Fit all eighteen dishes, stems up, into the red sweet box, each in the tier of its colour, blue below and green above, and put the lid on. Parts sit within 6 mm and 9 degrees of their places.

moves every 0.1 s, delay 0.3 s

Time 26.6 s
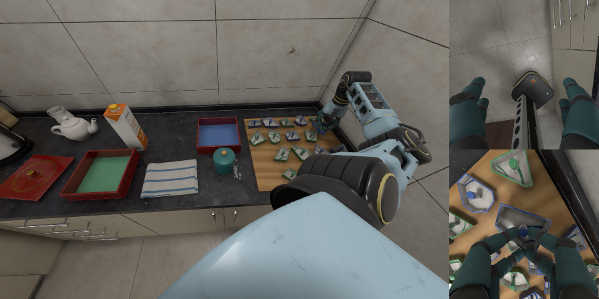C552 R608618387505600506583499444009t519486630i519511630m481508629r481494628e598569308 L383587215500600500514500599112t519566631i519434631m481434631r481566631e408557147 E460552

R415498508500514501500
R414498508500513501500t500510496
R413498508500513502500
R414497508500513502500
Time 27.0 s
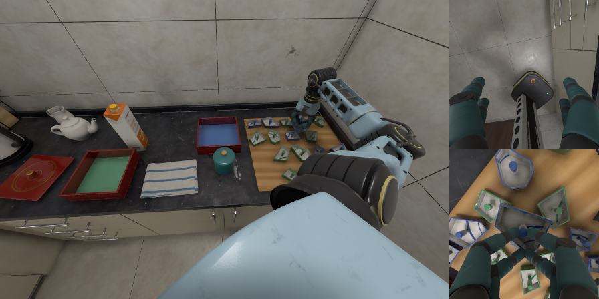C552 R580618390506600506574499432008t519486630i519511630m481507628r481495628e596567313 L383587215500600500514500599112t519566631i519434631m481434631r481566631e408557147 E460552

R418496508500514501500
R420496508500515501500
R419497508501515501500
R416499508501514502500
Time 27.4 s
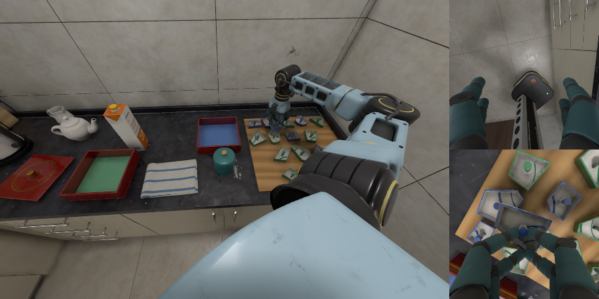C552 R552617393507600504563499423008t519487630i519511630m481507628r481495628e588549326 L383587215500600500514500599112t519566631i519434631m481434631r481566631e408557147 E460552

R414499508501513502500
R415500508500513502500
R423500507500511501500
R437500505
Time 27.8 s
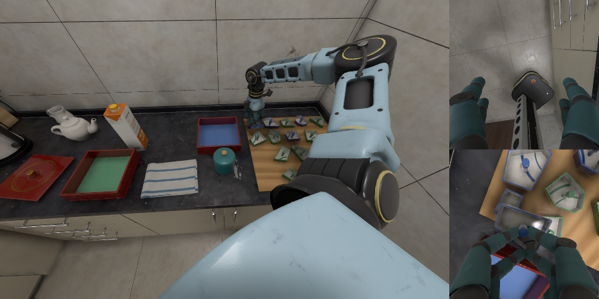C552 R526617396508600504550499413008t519487630i519511630m481507628r481495628e565532338 L383587215500600500514500599112t519566631i519434631m481434631r481566631e408557147 E460552

R456500503501504501500
R477499501
R491499500
hold
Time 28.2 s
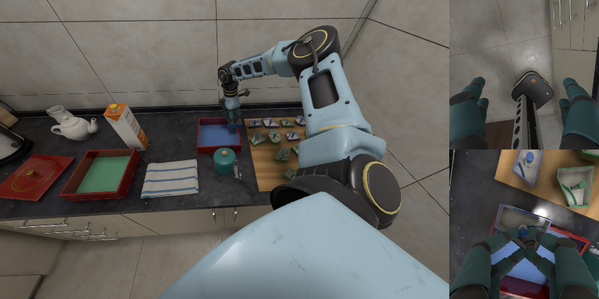C552 R504617397508600502541499409008t519487630i519511630m481507628r481495628e545532342 L383587214500600500514500599112t519566631i519434631m481434631r481566631e409557146 E460552

R500499500500500501500
hold
hold
R502501499
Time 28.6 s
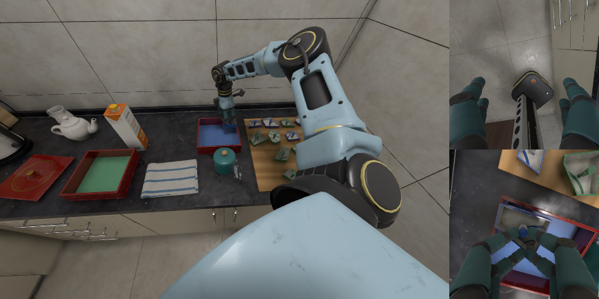C552 R501617398507600503541500409008t519487630i519511630m481507628r481495628e543532343 L383587214500600500514500599112t519566631i519434631m481434631r481566631e408557146 E460552

R503504499500501500500
R503513499
R502521499e489506502
R501527498e480502501
